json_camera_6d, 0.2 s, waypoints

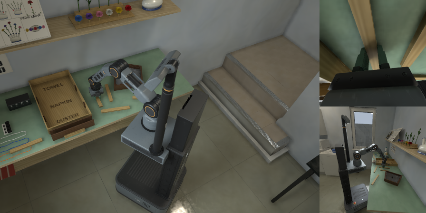R -478 -71 1966, -11 63 77, 88 -30 37, 25. Base. Camera 1534, 11 -63 -77
{"arm": {"position": [-0.478, -0.071, 1.966], "rotation": [-0.462, -0.716, 0.523, 0.880, -0.298, 0.370], "gripper": 0.025}, "base": [0.000, 0.000, 0.000]}

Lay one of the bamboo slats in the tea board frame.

{"arm": {"position": [-0.478, -0.073, 1.964], "rotation": [-0.463, -0.716, 0.523, 0.880, -0.298, 0.371], "gripper": 0.014}, "base": [0.000, 0.000, 0.000]}
